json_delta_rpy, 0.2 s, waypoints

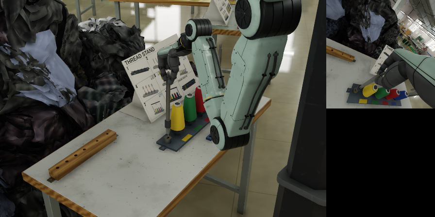R 544 -175 1060, 7 -2 -100, 99 -15 7, 2, tips 21 40 148, 23 69 150, 8 54 76, -14 52 68. Camera -336 761 1695, 60 -62 -51, -72 -69 -1

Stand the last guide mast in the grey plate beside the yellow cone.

{"arm": {"position": {"x": -0.2, "y": 1.2, "z": -5.1}, "rotation": {"roll": 0.2, "pitch": 0.7, "yaw": 0.0}, "grip": 0.01, "thumb": {"thumb_x": 2.5, "thumb_y": 14.7, "thumb_z": -4.3}, "index": {"index_x": 1.9, "index_y": -14.8, "index_z": -5.3}, "middle": {"middle_x": 0.0, "middle_y": 0.1, "middle_z": 0.2}, "ring": {"ring_x": 0.0, "ring_y": 0.1, "ring_z": 0.0}}}
